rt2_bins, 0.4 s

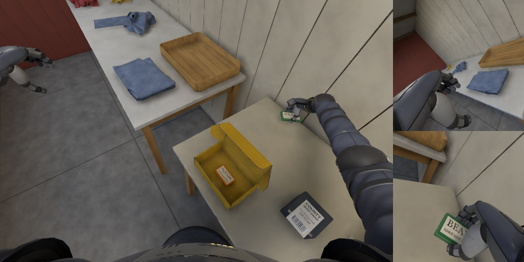R 685 -469 102, 0 0 -100, 99 -12 0, 50, tips 15 12 124, 21 78 126, 4 78 125, -12 77 121, -28 74 109. L 537 439 447, 42 -4 -91, -90 8 -42, 63, tips 15 -8 125, 21 -86 125, 4 -86 126, -12 -86 121, -28 -88 109. Base. Head 0 55. Camera 123 0 766, 57 0 -82, 0 -100 0

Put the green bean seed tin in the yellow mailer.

0 128 128 155 128 128 128 161 128 123 129 128 130 128 128 129 128 128 129 128 128 128 128 128 128 155 128 128 128 89 128 128 128 128 128 128 128 128 128 128 128 128 128 128 128 128 128 128 128 128
